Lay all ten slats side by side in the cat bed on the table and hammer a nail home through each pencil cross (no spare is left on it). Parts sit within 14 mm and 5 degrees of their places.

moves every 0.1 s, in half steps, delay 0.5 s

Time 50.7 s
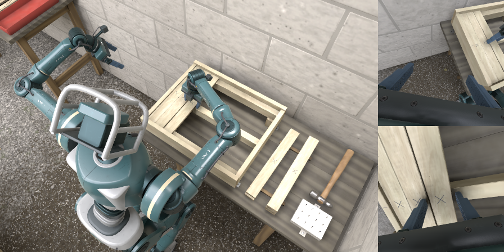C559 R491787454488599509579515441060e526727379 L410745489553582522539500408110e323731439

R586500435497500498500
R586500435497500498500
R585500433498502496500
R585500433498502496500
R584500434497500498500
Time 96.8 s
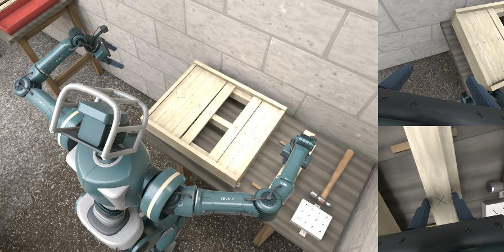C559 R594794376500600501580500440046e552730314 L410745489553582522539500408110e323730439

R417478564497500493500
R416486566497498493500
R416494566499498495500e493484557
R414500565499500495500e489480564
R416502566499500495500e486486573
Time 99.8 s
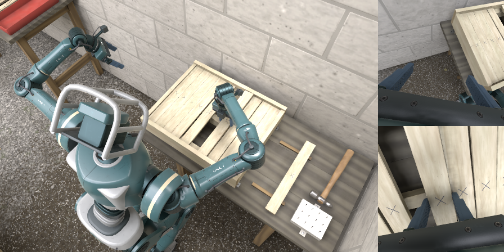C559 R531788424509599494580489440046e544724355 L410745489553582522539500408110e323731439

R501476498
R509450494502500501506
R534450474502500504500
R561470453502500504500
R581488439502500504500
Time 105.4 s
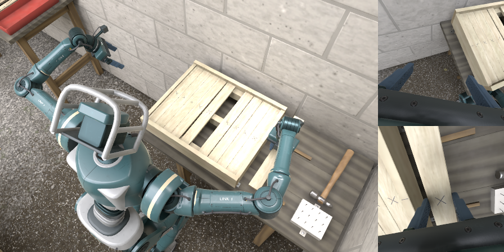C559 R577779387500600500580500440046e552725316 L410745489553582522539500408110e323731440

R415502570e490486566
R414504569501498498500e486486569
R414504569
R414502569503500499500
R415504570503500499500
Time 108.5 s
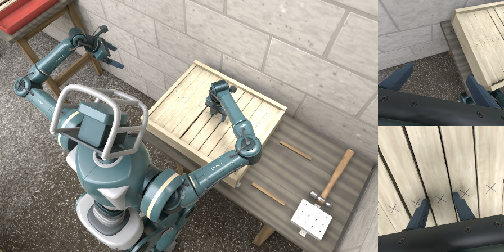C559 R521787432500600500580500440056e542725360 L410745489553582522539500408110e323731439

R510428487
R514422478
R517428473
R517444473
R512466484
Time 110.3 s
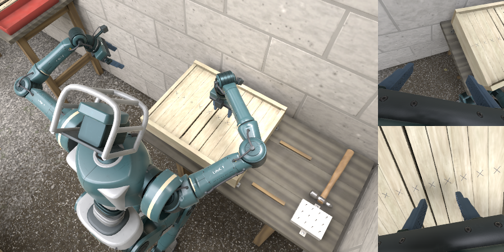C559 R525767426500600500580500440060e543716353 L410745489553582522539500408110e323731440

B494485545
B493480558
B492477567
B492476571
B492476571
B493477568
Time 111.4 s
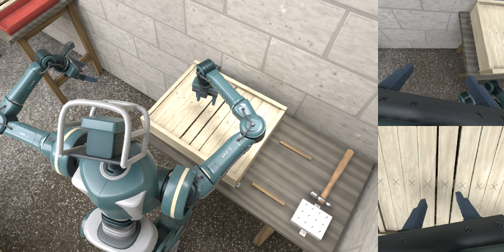C559 R505767442500600500595500470060e545716379 L374745464543582538567500426110e309731389

hold
hold
hold
hold
R526502481501522498495
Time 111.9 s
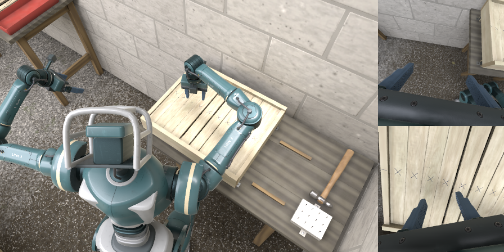C559 R496767446500600500598500481060e544716389 L365745453538582543575500434110e308731371

R554504461501546498500
R574504447503562499500
R579506443501568498500
R579506440502568497500
R580506438502568497500
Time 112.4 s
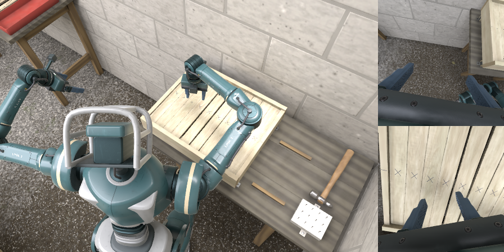C559 R498767445501600500597499475055e546716387 L365745453538582543575500434110e308731371

R581506439501570498500
R581506439501568498500
R581506439501568498500
R580506438502570497500e530512420
R579506440500570496500
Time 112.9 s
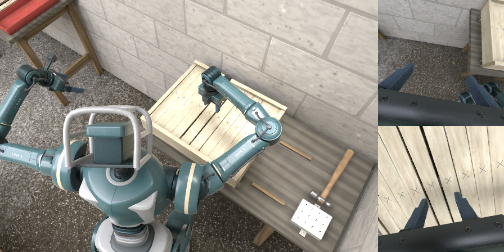C559 R518768430503600502566499425055e562718369 L365745453538582543575500434110e308731371

R579504440499568497500
R580506438499568497500
R580506438499568497500
R578506442497568498500
R578504442497568498500
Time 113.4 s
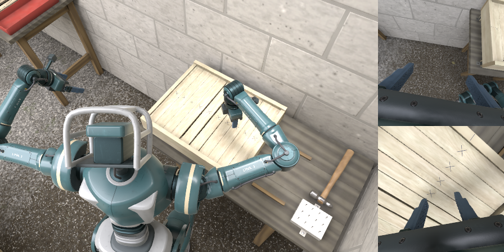C559 R540770413507600500508500400055e571722347 L365745453538582543575500434110e308731371

R577506439497568498500
R577506439497568498500
R576506441497568498500
R576506441497568498500
R576508441497568498500
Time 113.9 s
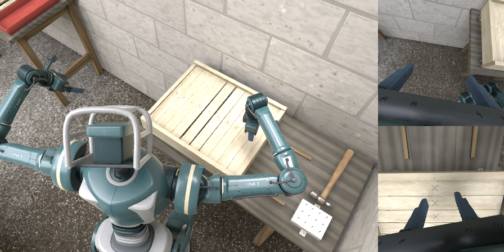C559 R561771397507600494447499415055e573729328 L365745453538582543575500434110e308731371

R575512442497568498500
R572516443497568498500e490520470
R571522445497566498500
R572528443497558498500
R575536442497550498500
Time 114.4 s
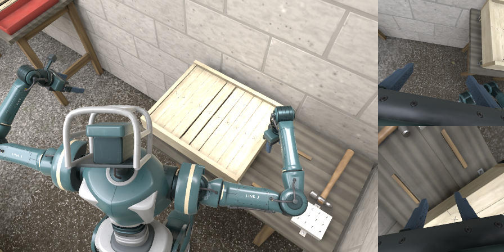C559 R581773381503599488407498463055e572734314 L365745453538582543575500434110e308731371

R575544442498540499500
R574552444498534499500
R574558444497532501500e496508495
R573562446497532501500
R571564449500532500500
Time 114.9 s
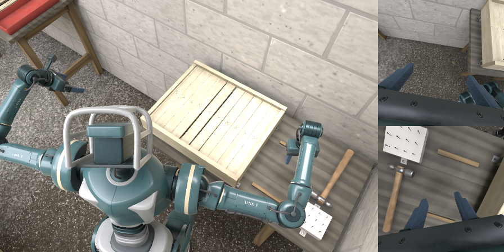C559 R600779365497599485402500519055e570738307 L365745453538582543575500434110e308731371

R566564449498532499500
R561558453498530499500
R553550462500524500500
R534528479501514498500
R514510492
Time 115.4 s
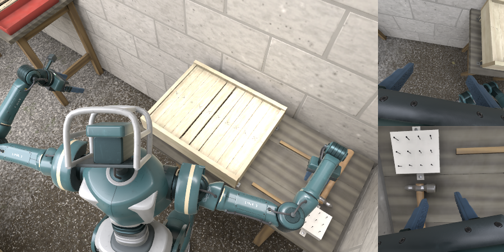C559 R619795350491599486413499549055e570739307 L365745453538582543575500434110e308731371

hold
hold
R514510523499500502495
R531524542
R535540547
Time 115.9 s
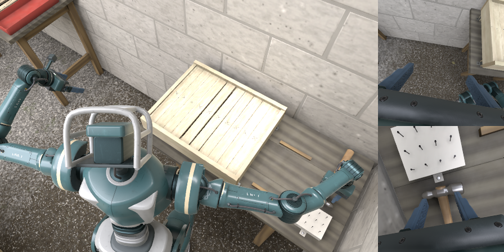C559 R630805342489599487423500564055e572737314 L365745453538582543575500434110e308731371

R524550533
R514546520501500498500
R506534509
R502516501
R500506500
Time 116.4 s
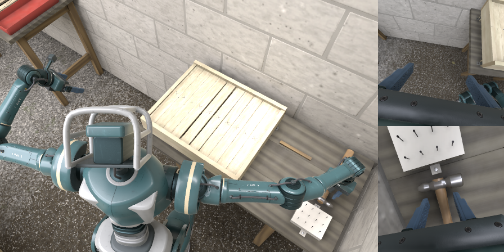C559 R635810348488598486423499563050e573736331 L365745453538582543575500434110e308731371

R500504500500500500460
R500504500500500500460
R500504500500500500460
R500504500500500500460
hold
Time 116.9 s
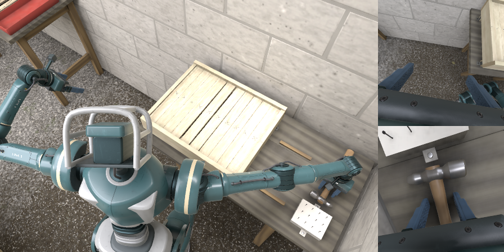C559 R637817351489598487423500563050e572745342 L365745453538582543575500434110e308731371

R498504499
hold
hold
hold
hold
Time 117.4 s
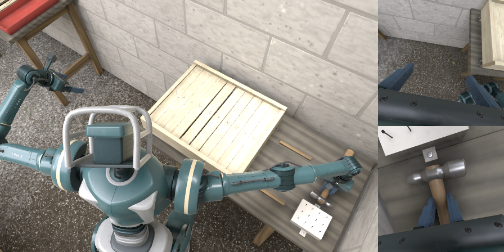C559 R637817351489599487423500563024e572744342 L365745453538582543575500434110e308731371

R498486496
R496464495e510462457
R487434490e509454419
R476414493500498500500
R463412510502484497500
R452422529502470492500
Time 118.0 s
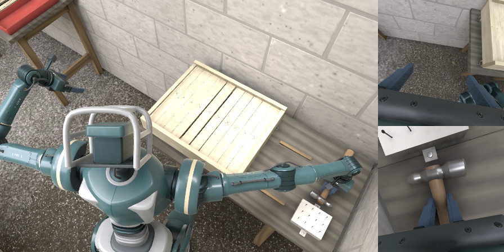C559 R637816351489598486422500563023e572742340 L365745453538582543575500434110e308731371

R444428546502460489500
R440430552502458489500
R437432558501460491500
R435434557501460491500
R433440560501458491500
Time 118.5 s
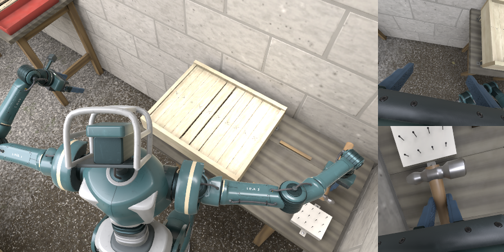C559 R629797353494599486416502554023e572735317 L365745453538582543575500434110e308731371

R429444562501458491500
R426452565505456491500
R423458565509452494500
R421464564512446496500
R417470567515442498500
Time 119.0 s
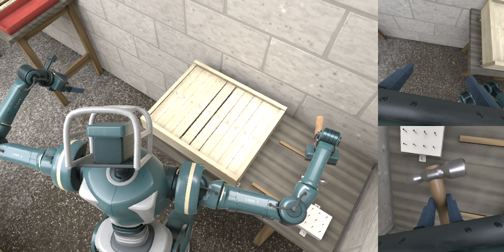C559 R613780367509599488403511520023e571736310 L365745453538582543575500434110e308731371

R416474568517440499500
R411480570517440499500
R408484570515442498500
R408486570515442498500
R409486569517442499500
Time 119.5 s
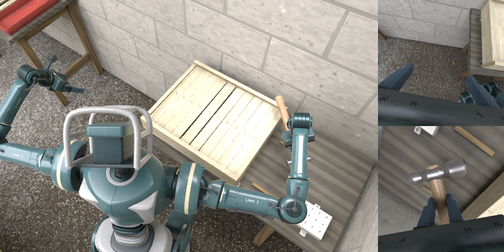C559 R593770385518598503405518475023e571735311 L365745453538582543575500434110e308731371

R408486566517442499500
R406486567517442499500
R405486568517442499500 L502500501500500500460
R407484565515442498500e501482548 L526498504495494497460
R407484565517442499500e499478551 L559496508489488491460
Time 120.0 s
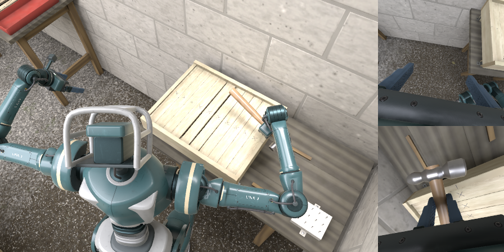C559 R569766403511596526431527433023e572733317 L365745453538582543575500434110e308731371

R407484565518444497500 L581496509487484487460
R407486565517444499500 L587498511484482488460
R405486564513446501500 L589494512484482488466
R408486563511450505500 L589494512485482486500
R407484561508454507500 L587496511487480487500
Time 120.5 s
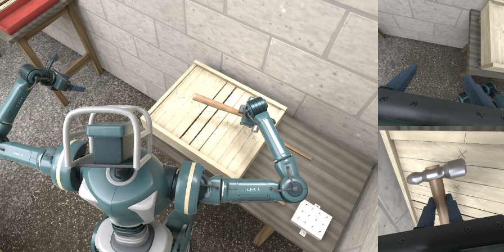C559 R545763421493590542475540412023e573729329 L371744454538583541578495437088e309731376

R407484561505458510500e475484588 L587496511486480489500
R405486559503458511500e468486591 L590496510484482488500
R405486559503458511500e461488591 L592496511483482485500
R406484558503458511500 L589494512485482486500e556490558
R408484559504458512500 L587494511485482486500
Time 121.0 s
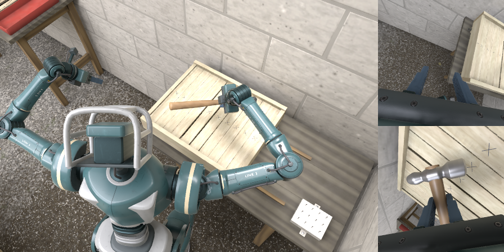C559 R520760438470585544516550415023e571725348 L394743457541584537586479453045e319733396

R409486557504458512500 L587494511484482488500
R407486556503458511500 L589496512484482488500
R407484556504460509500 L589494512485482486500
R410484555504460509500 L587494511485480486500
R417486552504460509500 L587494511485482486500
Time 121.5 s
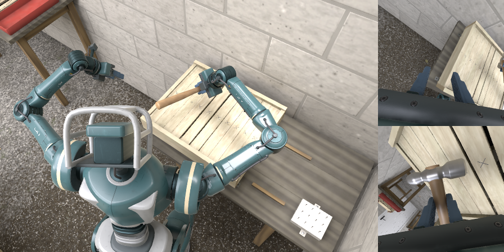C559 R494757454446579529543555428023e560723373 L417742459544584531589464472045e334731413

R424488548504464509500 L589494512487482487500
R449492530503478507500 L587494511486482489500
L581494509486484489500
R503496502 L555496505491488492500
L522498502
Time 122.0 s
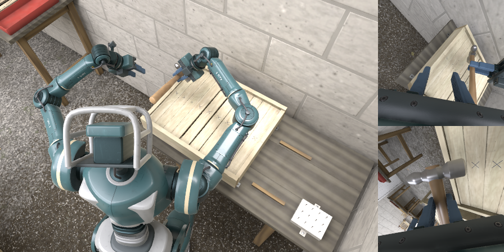C559 R471754469432573506561561450023e536726396 L441741462548583527587451494045e352729424

hold
hold
hold
hold
R502496501
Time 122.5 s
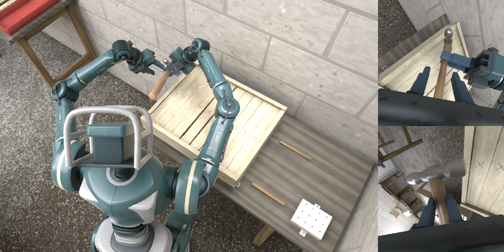C559 R464753472429571500564564457023e526726402 L458740464551582525583445510045e366728429

R503494499
hold
hold
R500498500
hold
B500500497
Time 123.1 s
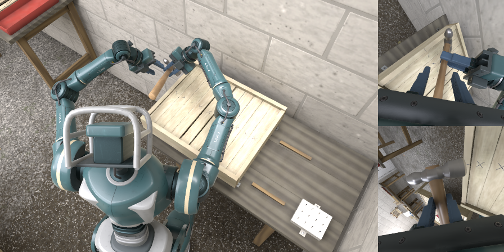C559 R464753473429571500564564456023e526726402 L457740464551582525583445509045e365728429

B499501488
B497501473
B495502457
B493502444
B492502435
B491502429
B492503428
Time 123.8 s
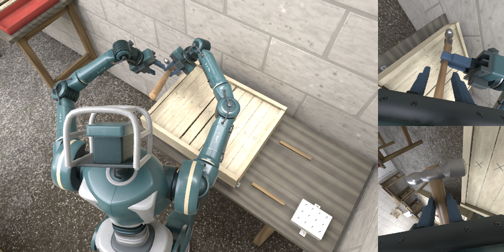C559 R467753472429571502563564455023e528726398 L460740464552582523583445508045e369728431

B492503431
B493503438
B494502449
B495501461
B497501477
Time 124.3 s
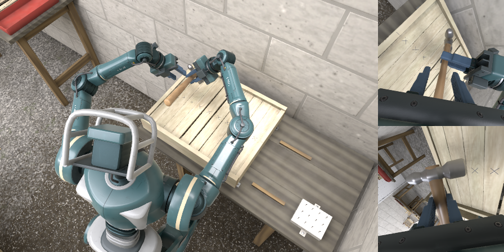C559 R496753458431571518551564442023e539726371 L487740452556582511583445489045e392728440

hold
hold
hold
hold
hold
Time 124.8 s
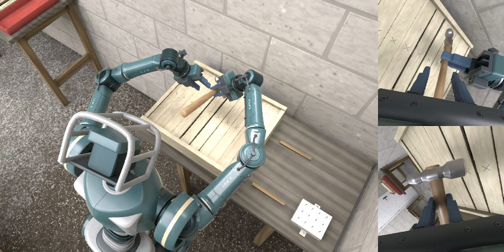C559 R518753441436571531539564434023e543726350 L508740437557582500579445473045e410728444

hold
L505510480500500500495
L512522461
L516528451501502498500
L513528456
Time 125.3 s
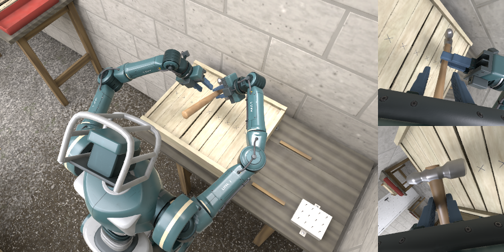C559 R518753441436571531539564433023e543726350 L508740437557582500579445473045e410728444

L511522467
L512516477
L507510488
hold
hold
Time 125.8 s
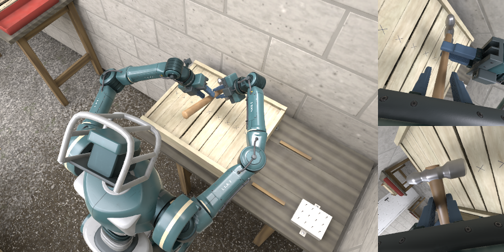C559 R518753441436571531539564433023e543726350 L511745428558582500579445472040e412730444

L498498499500500500460
hold
hold
L500500500
hold
hold
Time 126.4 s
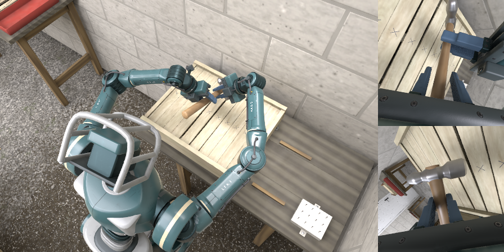C559 R518753441436571531539564433023e543726350 L512747425558582500578445472040e414731443

hold
hold
R498500499500500500522
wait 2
L500496500
hold
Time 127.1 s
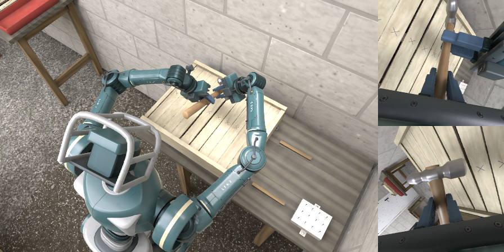C559 R518753441436571531539564433023e543726350 L512747425558582500578445472021e414731443

hold
R512490496
R533472492
R553468474500500496497
R560484448501502487500
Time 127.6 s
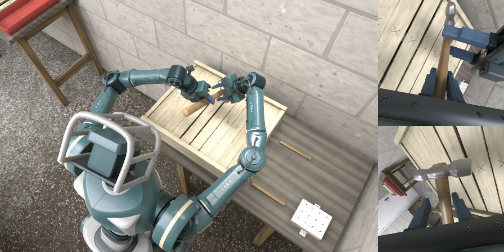C559 R518753441436571531539564433045e543726350 L512748425557582499579445472021e414731443

R565502425504506479497
R560520413503506476500
R556528408502506473497
R555532405503506472500
R554528407503506472497
